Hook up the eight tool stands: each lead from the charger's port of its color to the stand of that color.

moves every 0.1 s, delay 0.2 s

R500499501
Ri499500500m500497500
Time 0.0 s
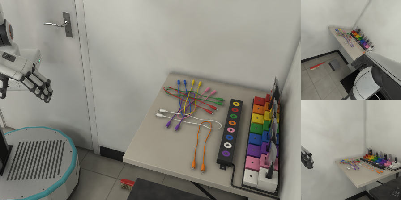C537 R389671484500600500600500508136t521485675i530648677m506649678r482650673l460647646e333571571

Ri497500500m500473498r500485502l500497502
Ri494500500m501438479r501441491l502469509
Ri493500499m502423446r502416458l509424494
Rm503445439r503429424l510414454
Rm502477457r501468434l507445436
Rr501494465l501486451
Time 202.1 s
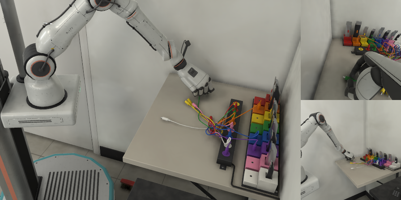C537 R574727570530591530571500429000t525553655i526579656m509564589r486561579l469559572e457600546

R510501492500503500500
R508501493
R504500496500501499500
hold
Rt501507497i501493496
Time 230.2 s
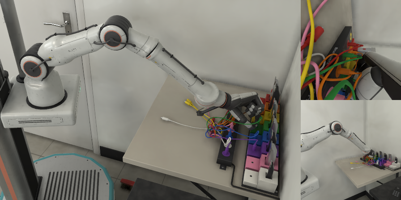C537 R619716496569559458556492582000t523552655i526578658m510563589r486561580l469559572e473620509

R498511499502500498500
R498511499502500498500
R498510499
R499509499501499500500
R499509499502499500500
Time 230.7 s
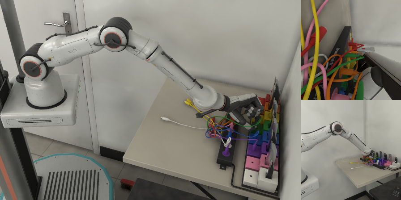C537 R619717496570559460556488582000t523553655i526578658m510563589r486561580l469559572e473621508

R499509499501500500500
hold
hold
R498505499500501500500t506530482
R498501500t505523487i505477484m500500503r500499502l501499502
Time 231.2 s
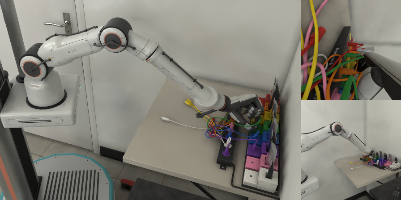C537 R619718496570560461556487582000t523553655i526578658m510563589r486561580l469559572e474621508

Rt503508494i502493493m500496506r500498506l502496504
R498500500t501495499i499507498m499499513r500497511l501497510
R495499502t501493500i499510499m499499508r500498507l500498506
R492495504500499499500t501492501i499510500m500500505l500500504
R489488507t501493501i499505500m500500503r500500503l501500503
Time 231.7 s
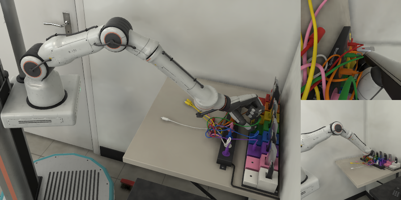C537 R618718497569561461557488581002t524550654i525584656m509561600r486558589l470555581e473620508

R486482510i499500500m500500503
R483477512499499500500i500499500m500500503r500500503
R483474513499498500500t500501500m500501503r500499502l500500502
R482473516499494500500t499503500i500499500l500500501
R480475519500489500500
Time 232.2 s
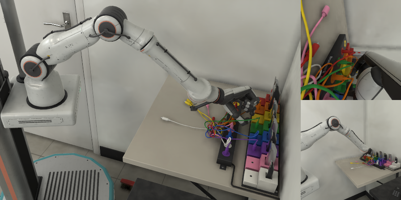C537 R611708502571560462554488583011t525543655i525589657m509561604r486558593l470555584e467609511

R476480521503486502500
R472486524505486505500
R468492526508487508500
R466495526510488510500
R464497526511489513500
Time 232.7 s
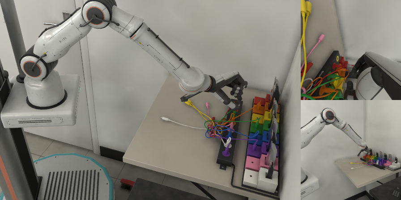C537 R596699517573566486533483593008t524546655i525588657m509562605r486557594l470555585e458599510

R464499526511491515500
R463499526511491516500
R463500526510491517500
R462499526509492518500
R461499527508493519500
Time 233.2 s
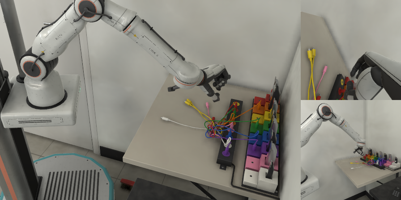C537 R577699531556582508524474593008t524546655i525588657m509562605r486557594l470555585e453594511

R460499526506494520500
R460500525505494521500
R462501524504495521500
R466502522503496520500
R474506516502497515500
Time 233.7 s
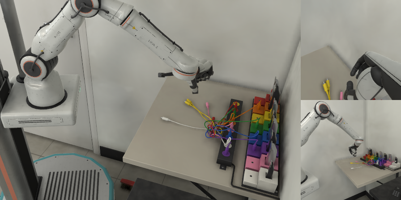C537 R553700547519596522525473593008t524546655i525588657m509562605r486557594l470555585e451591514

R483509509501498510500
R491510505
R496507502500499502500
R498504500
hold
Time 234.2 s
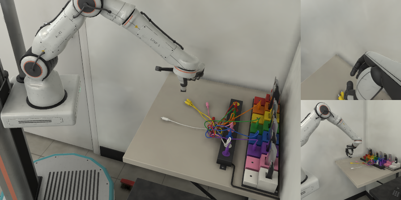C537 R546704551507597523525476594008t524546655i525588657m509562605r486557594l470555585e453592515

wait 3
Rt501500500
Rt518507503i500508504m499501503r500500502
Rt549530498i495552512m497516546r499500524l500499506
Rt563555482i502590499m495578573r494538569l495511541
Rt549572462i508593480m495641541r486611565l482559563
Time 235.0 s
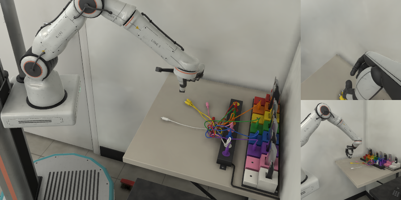C537 R546705551506597523525476594007t545554658i523603664m508562618r486556600l470555586e453593515

Rt512573451i515561471m500637490r490639521l468607535
Rt490549465i512526480r495607476l477605494
Rt486522485i506506495m503515488r502533483l493553481
Rt496499503i497485515m500487511r501504497l502516487
Rt495480514i488444537m499432530r502469519l502494505
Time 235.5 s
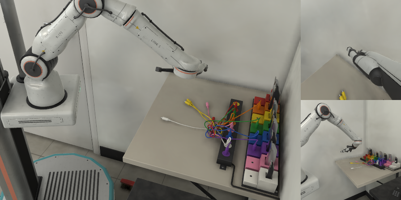C537 R546705551506597523525476594042t585644606i537701641m506714649r475698646l442667628e453593515

Rt484460518i487400538m500373501r506400513l509445519
Rt466444510i493395520m503374453r509368463l521396495
Rt456440494i499424500m504423433r508403432l523402454
Rt467457493i502464494r503464434l507446440
Rt483479494i501489497r501496471l506488462
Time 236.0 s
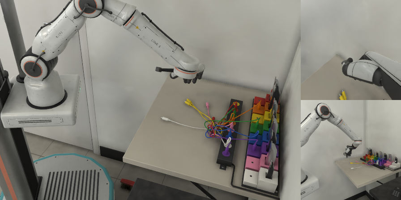C537 R546705551506597523525476594000t551587623i524582681m508566625r485561623l461566624e453593515

Rt493494497i501495499m500499497l504501488
R499501500t496497496i500497499m500500494l502501496
R499513500t498498498i500498499
R499525500t498499498i500499500
R499531500
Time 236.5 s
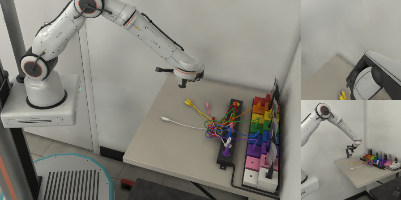C537 R546707551507597523525476594000t531563614i525566676m509562607r486557594l468555585e454593515

R500529500
R500521500500501500500
R499512500
R498506500
R499506499
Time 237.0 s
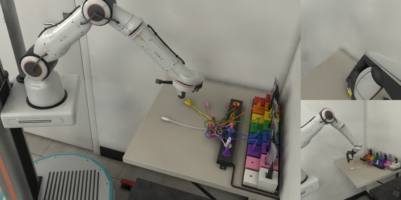C537 R546721551506597524526476593000t530563614i525568677m509562606r486557594l469555585e460599514

R503504495
R506501491
R508499489
R508498489
R506499489
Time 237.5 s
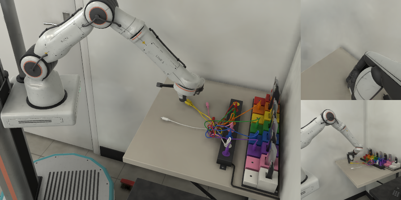C537 R549722547506597524526476593000t530563614i525568677m509562606r486557594l469555585e462602513

R504499490
R504499491
R503499491
R499499490
R496499490
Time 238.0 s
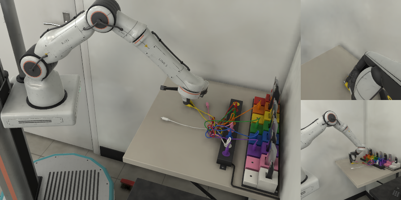C537 R551722543506597524526476593000t530563614i525568677m509562606r486557594l469555585e463604510

R495499490
R495499491
R495499491
R494499491
R494500490
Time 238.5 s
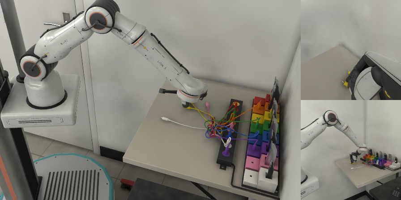C537 R549722537506597524526476593000t530563614i525568677m509562606r486557594l469555585e462604508

R495499491
R498496496i500499500
R500492502
R501484504
R500477502i500501500
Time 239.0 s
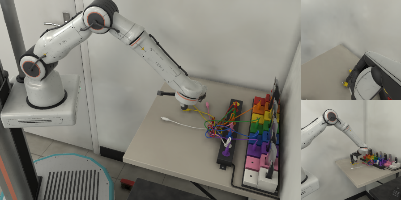C537 R548721534506597524526476593000t530563614i525567677m509562606r486557594l469555585e461602507

R499473501
R499472501
R500472501
R500475501i499502501
R500484501
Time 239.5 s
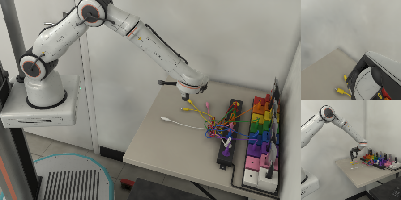C537 R548707535507597523526476593000t530562614i525565676m509562606r486557594l469555585e456596508

Ri499503501
hold
hold
hold
Rt499500511i498511503
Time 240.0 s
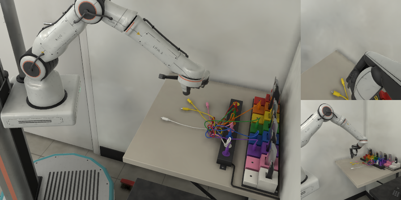C537 R549703536506597523526476593000t530563614i524569677m509562606r486557594l469555585e455595509

Rt497489541i497538506
Rt494455561i497563503
Rt493430548i499561497l501500500
Rt495438521i500545493
Rt497462500l501500500
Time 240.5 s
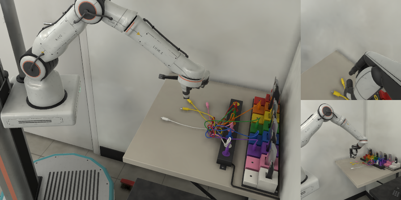C537 R548703536506597523526476593050t524523676i521625682m509562606r486557594l469555585e455595509

hold
hold
hold
R499499499501499502500t500502501i500497501
R500499499501497504500t500508501i500491501
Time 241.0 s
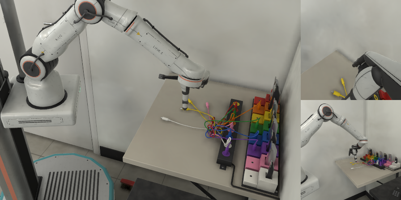C537 R548703536506597523526476593099t521485675i521648676m509562606r486557594l469555585e455595509

R500500499501496506500t500511501i500488501
R500501499500497509500t500513501i500489500
R499501499499506512500i500489500
R499500499497516514500i500487500
R498500498496522514500i500487500
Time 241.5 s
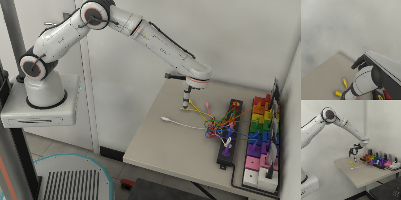C537 R548704535492597524529479593076t521499678i521632678m509562606r486557594l469555585e459600508

R498500498496523514500t500501498i500488500
R498500498497523515500t500507499i500487494
R498500498497523514500t500510500i500488488
R498500498497523514500t500511500i502488481
R497500498498524514500t500512500i502489485
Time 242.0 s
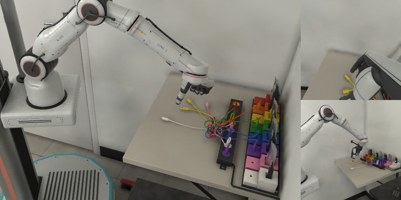C537 R546705534473593526571501570055t522508677i522607669m509562606r486557594l469555585e455596510

R497501498498525513500t500510499i502490491
R497501497497525512500t500509494i501490497
R497500498497525510500t500510488i501494500
R497499499497524507500t501512479i500495500
R498499499498515503500t502512483i501496500
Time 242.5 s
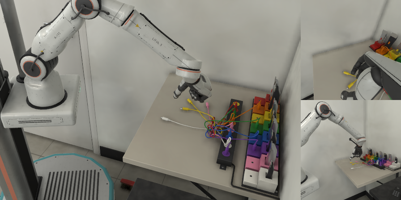C537 R545705533466587537592521534032t522524671i524593657m509562605r486557594l469555585e450591512

Rt502509490
R499500500499500500500t501508498
Rt501506500
Rt500505500
Rt500503500
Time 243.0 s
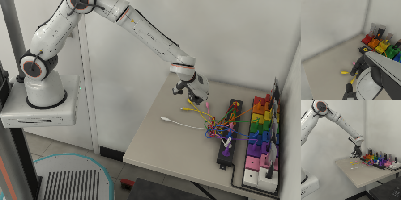C537 R545705533469586539595525521015t524540655i525589657m509562605r486557594l469555585e448588513

Rt500503500
R500499500500499500500t500502499i500496499m500500499
R500498500500496500500t500500499i499499500m500500501
R501498500501491500500t500502499i500497499m500500499
R502497501501486499500t500501500i500501500m500500501
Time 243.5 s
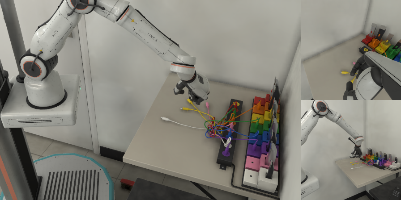C537 R545705533468587538594525523010t524544654i525587656m509562605r486557594l469555585e448589513

R504497501502483499500t500501501
R503498501503481499500
R503500500503481499500
R503500500503482499500
R502500500503482499500
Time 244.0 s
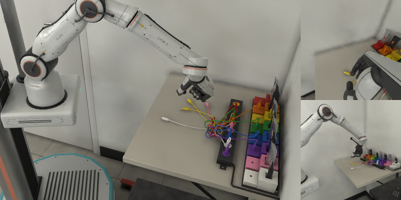C537 R547704533458586529582522552009t524544655i525588656m509562606r486557594l469555585e457597511

R502501500504482499500
R502501500504482498500
R502500500504482498500
R502499501504481497500
R501501500504481497500
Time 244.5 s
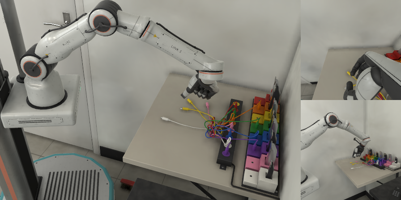C537 R548705533453586519560516579009t524544655i525588656m509562606r486557594l469555585e466609509

R501501500505482496500
R501501500505482496500
R501500500504482496500
R500500500503484496500
R499500500503487497500
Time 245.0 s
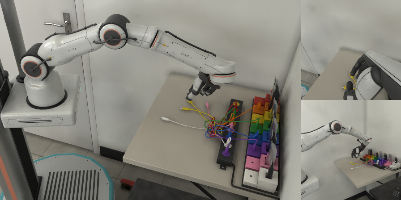C537 R549705532455589509529505595009t524544655i525588656m509562606r486557594l469555585e474621510

R499500500503490498500
R499501499502494499500
hold
R499499500500499500500
hold
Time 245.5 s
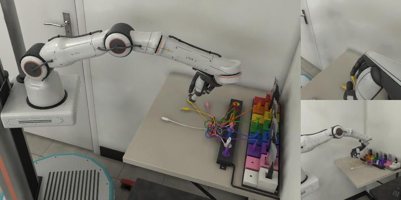C537 R550706532458591505514500599009t524544655i525588656m509562606r486557594l469555585e477628510

hold
R497508500500501500500
R496516501
R496519501500501500500
R497519501
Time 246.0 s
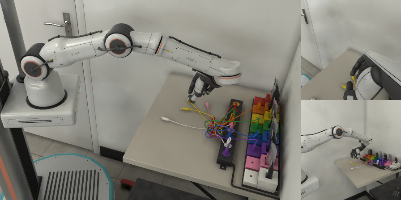C537 R549710532458591505514501599009t524544655i525588656m509562606r486557594l469555585e477628510

R498520500
R498521500500501500500
R498521500
R499520500
R498516500
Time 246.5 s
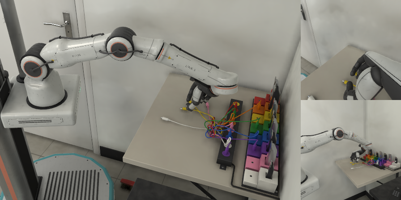C537 R548721532457590506515500599009t524544655i525588656m509562606r486557594l469555585e478632510

R497512500
R497508500
R498507500
hold
hold
